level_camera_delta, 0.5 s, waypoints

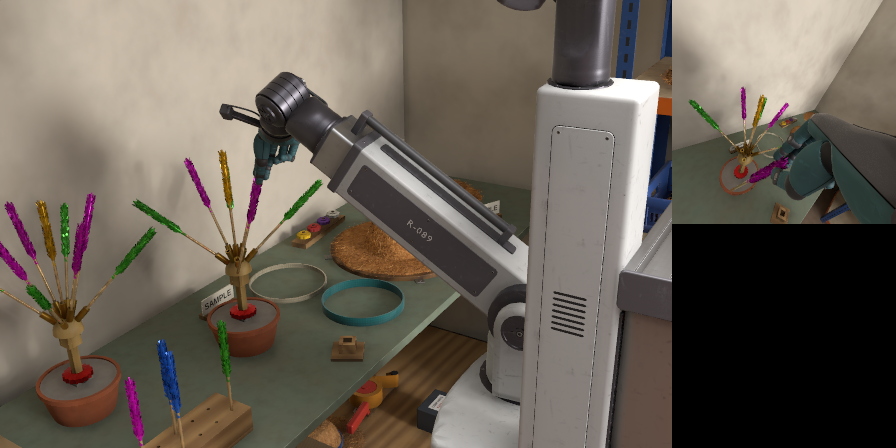R -164 477 1358, -29 95 13, 8 -11 99, 7, tips 15 35 122, 24 58 122, 6 57 123, -8 30 72, -17 31 64. Base. Camera 1696, -2 40 92, 100 5 0

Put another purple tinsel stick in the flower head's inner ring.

R550475574501519511493t500505498i500498499m500498499r499500500l500500501 B500500500
